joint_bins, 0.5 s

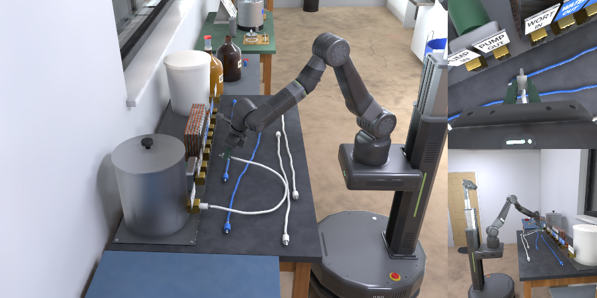R joints -27 44 75 -20 49 58, 665 176 102, 32 -12 -94, -34 -94 1, 19. Torso joints 367. Base. Camera 562 1605 1020, 7 -85 -53, -100 -6 -3

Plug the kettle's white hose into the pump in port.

112 153 96 143 123 75 1 128 128 128 128
